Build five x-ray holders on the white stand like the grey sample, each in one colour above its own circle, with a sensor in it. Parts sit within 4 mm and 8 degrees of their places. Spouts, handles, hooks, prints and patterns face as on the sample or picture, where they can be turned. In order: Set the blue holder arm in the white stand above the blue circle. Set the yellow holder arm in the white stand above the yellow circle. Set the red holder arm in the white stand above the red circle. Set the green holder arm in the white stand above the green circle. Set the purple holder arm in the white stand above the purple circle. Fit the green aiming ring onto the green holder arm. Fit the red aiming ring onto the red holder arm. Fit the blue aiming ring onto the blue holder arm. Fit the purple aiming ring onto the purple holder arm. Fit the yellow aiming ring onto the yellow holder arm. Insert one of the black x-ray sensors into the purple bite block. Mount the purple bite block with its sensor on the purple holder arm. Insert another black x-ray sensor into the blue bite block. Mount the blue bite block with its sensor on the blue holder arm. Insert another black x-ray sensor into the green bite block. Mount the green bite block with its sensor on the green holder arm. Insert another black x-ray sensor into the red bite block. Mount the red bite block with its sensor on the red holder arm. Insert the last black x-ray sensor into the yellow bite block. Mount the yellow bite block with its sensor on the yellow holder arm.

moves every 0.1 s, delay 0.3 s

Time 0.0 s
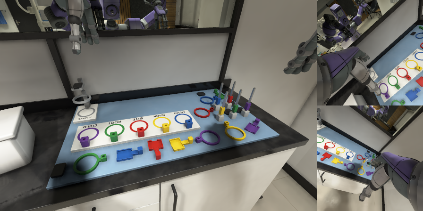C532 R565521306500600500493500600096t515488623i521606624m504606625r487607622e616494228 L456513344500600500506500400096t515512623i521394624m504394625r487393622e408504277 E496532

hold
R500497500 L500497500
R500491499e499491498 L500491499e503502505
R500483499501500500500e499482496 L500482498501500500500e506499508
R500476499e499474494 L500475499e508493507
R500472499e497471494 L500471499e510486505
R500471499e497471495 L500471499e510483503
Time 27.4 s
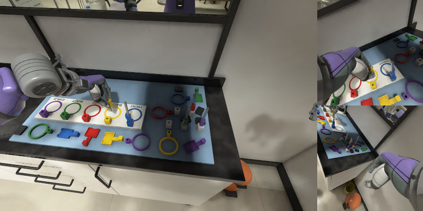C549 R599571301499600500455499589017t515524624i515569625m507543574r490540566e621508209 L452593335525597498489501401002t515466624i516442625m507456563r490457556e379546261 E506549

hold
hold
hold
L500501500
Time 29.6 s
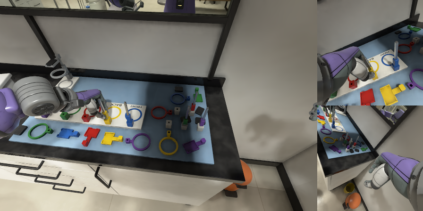C549 R599571301500600500455500589017t515524624i515569625m507543574r490540566e621508209 L450603333525597498489500401002t515466624i516442625m507456563r490457556e379548259 E506549

L500501500t501494498i501506498
L500502500t501500500i500501500
Lt500501500i500499500
Lt500501500i500498500
Lt500502500i500498500
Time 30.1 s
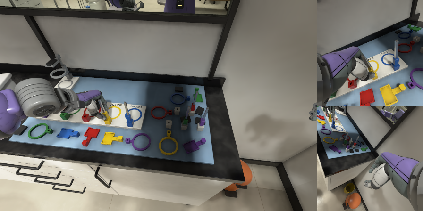C549 R599571301500600500455500589017t515524624i515569625m507543574r490540566e621508209 L450604333525597498489501401003t515467624i516442625m507456563r490457556e379548259 E506549

L500499500t500503500i500497500
L498494500t500506500i499492500m500500503r500501504
L496485500t499501500i499497500m500501504r500502506
L492471501t500504500i500494500m500502505r500503507
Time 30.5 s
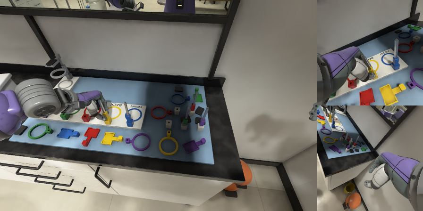C549 R599571301499600500455500589017t515524624i515569625m507543574r490540566e621508209 L450604333525597497489500401007t515470624i516439626m507456563r490457556e379548259 E506549

L491458501i500497500m500500507r500501505
L496450501499498502500r500500504
L506450502498495504500t500501500e504495515
L523463504498492504500m499500502r500500502e515515533
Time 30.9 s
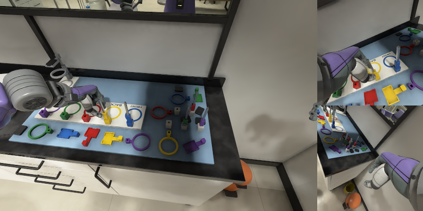C549 R599571301500600500455500589017t515524624i515569625m507543574r490540566e621508209 L447593333525597498489500401014t515474624i515433626m507458569r490460563e377542258 E506549

L538479507499491504500m499500502e528530547
L548494508499491503500e539536554
L554497510500491503500
L558504510500492502500
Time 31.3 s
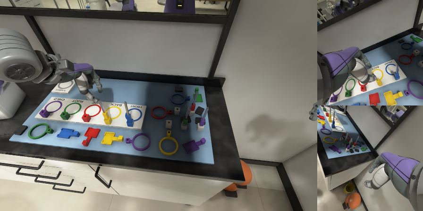C549 R599571301500600500455500589017t515524624i515569625m507544574r490540566e621508209 L454578335520598498498498400016t515475624i515432626m506457573r490460566e383546269 E506549

L561505511501494501500
L563507511
L563508510500499500500e557511532
L563511509501501499500e554508525
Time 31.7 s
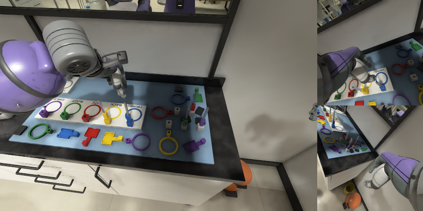C549 R599571301500600500455500589017t515524624i515569625m507543574r490540566e621508209 L478579339518598500510498400016t515475624i515431626m506457574r490460566e404558290 E506549

L562513509501503498500e550507518
L562516508501507497500e546508512
L559517508501510496500e539508507
L554524506501513495500e531511501
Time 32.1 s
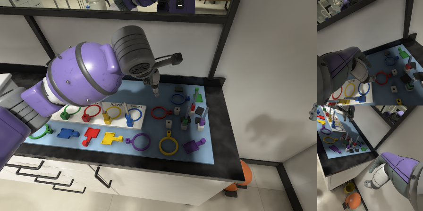C549 R599571301500600500455500589017t515524624i515569625m507543574r490540566e621508209 L503583343519598500509498400016t515475624i515431626m506457574r490460566e428562302 E506549

L546528504501514495500e523512498
L530526501501511496500
L515521500500506497500
L505512500
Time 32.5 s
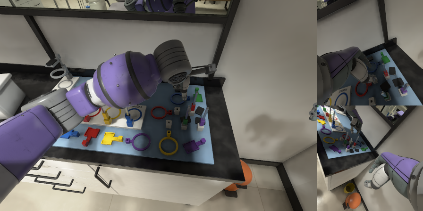C549 R599571301500600500455500589017t515524624i515569625m507543574r490540566e620508209 L526592346523597497493499400016t515475624i515431626m506457574r490460566e442566303 E506549

hold
hold
hold
L500506500501498500500t500497500i500503500
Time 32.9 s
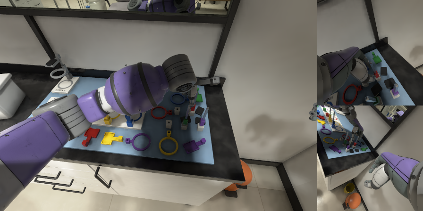C549 R599571301500600500455500589017t515524624i515569625m507543574r490540566e621507209 L530597346526597496487499401016t515475624i515431626m506457574r490460566e443568302 E506549

L502512500501495500500t500495499i500505499
L504518499501495500500t500498500i500503500
L505520499500497500500t500496499i500504499
L504518499500498500500t500499500i500501500
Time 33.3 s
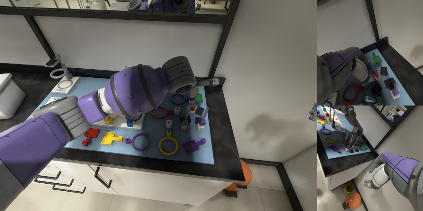C549 R599571301500600500455500589017t515524624i515569625m507543574r490540566e621507209 L530599346526597498490500400012t515473624i515434625m506457574r490460566e444570301 E506549

L503512500t500496500i500504500
hold
Lt500497500i500504500
L500500500t500497500i500505500
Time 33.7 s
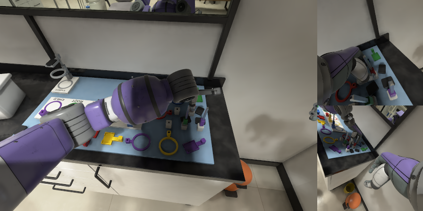C549 R599571301500600500455500589017t515524624i515569625m507543574r490540566e620507209 L532606345526597499494501400008t515470624i516436625m506457574r490460566e446573299 E506549

Lt499497500
Lt500501500i500501500
Lt500495498i501505498m500500499r500500499
Lt501490497i502509496m500500497r500500497
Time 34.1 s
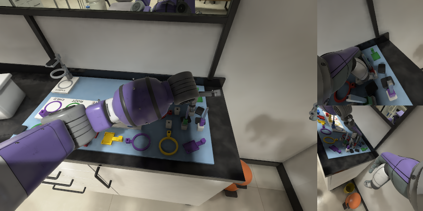C549 R599571301500600500455500589017t515524624i515569625m507543574r490540566e621507209 L532607345526597499494501400004t515467624i516440626m506457574r490460566e446573299 E506549

Lt501487496i502511496
L500499500m500500497r500500497
L500492500m500500497r500500497
L500484500m500500497
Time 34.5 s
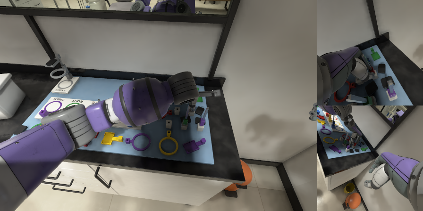C549 R599571301500600500455500589017t515524624i515569625m507543574r490540566e621507209 L532607345526597499494501400002t515466624i516442625m506456572r490460563e446573299 E506549

L498475501m500500497r500499497e499487508
L492470503
L474466508t502489497m500500497r500499497
L455470512499501501500
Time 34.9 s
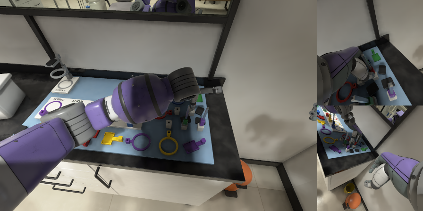C549 R599571301500600500455500589017t515524624i515569625m507543574r490540566e620507209 L532601345526597499494501400002t515466624i516442625m506456568r490459560e446571301 E506549

L441473513m500500497r500499498
L435477510500501500500e444486492
L434482506500501500500i501511496m500499498r500499499e442486486
L434485503500502500500e443486480
